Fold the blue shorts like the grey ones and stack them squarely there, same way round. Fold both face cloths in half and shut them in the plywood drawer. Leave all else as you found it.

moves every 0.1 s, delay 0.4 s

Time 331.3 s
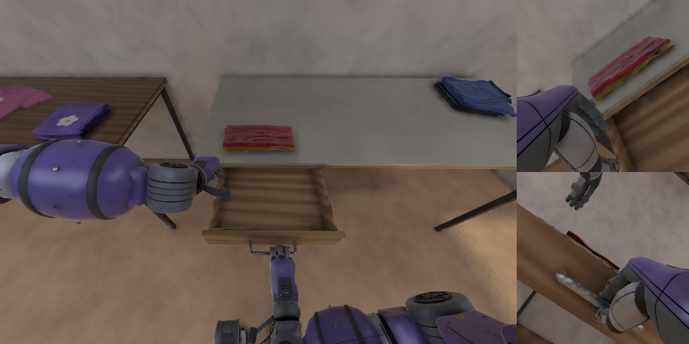C552 R513646281501571570501430571000t516548622i522554625m505549624r488555621e580597240 L470604320500599514497514401043t515482624i521425625m504425625r487424622e396539278 E500552

hold
hold
hold
R500498494t502515493i498487495m500496498r500498499 Lt500503500i500497500m500497500r500497500
R500497493t500499500i500499500m500499500r500499500
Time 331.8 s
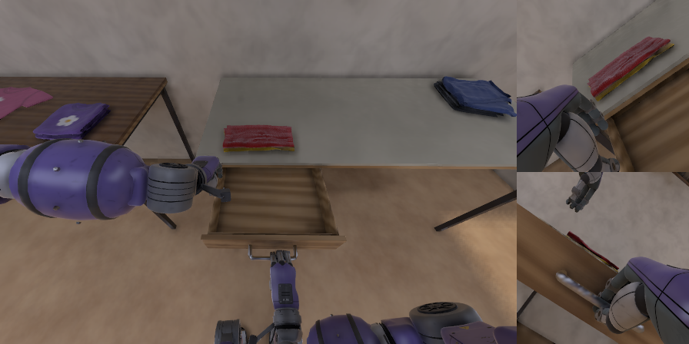C552 R513646278501571570501430571000t516548622i522554625m505549624r488555621e580598236 L470604320500599514497514401043t515482624i521425625m504425625r487424622e396539278 E500552

Ri500501500m500501500r500501500 Lt500502500
R500497492t500499499i500500499m500501499r500501500
R500496492t499499500i500500499m500501499r500502499
R500496492499500500500t499498500i500500499m500500498r500501499
R500496492t499489501i500506499m500508498r501506499
R499496493t499479501i500513499m499515498r501509499
R499497493t500475502i500520499m499520498r501514498
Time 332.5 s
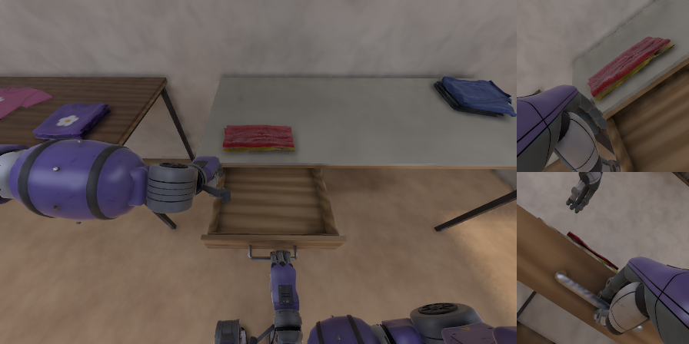C552 R513645277501571570501430571000t516545622i522558626m505553625r488559622e580598236 L470604320500599514497514401048t515485624i521422625m504422625r487422621e396539278 E500552

R500498495t500481501i498519499m498519497r500519498
R500499498i499507500m499510500r499510500
R500496498i499498501m500501501r499502501
R500484496499500500500m500497502r499497501e507499491
R500471494m500497501e511497488
